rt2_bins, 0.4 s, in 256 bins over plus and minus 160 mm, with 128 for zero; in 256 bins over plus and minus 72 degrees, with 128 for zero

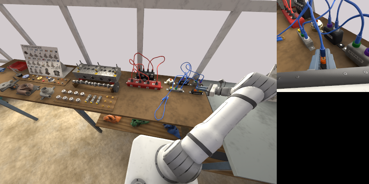R 630 -258 75, 47 78 -41, 86 -52 0, 12. Base. Head 10 50. Camera 0 164 672, 63 11 -77, 17 -98 0

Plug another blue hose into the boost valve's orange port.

0 127 126 126 128 128 128 234 128 128 128 128 128
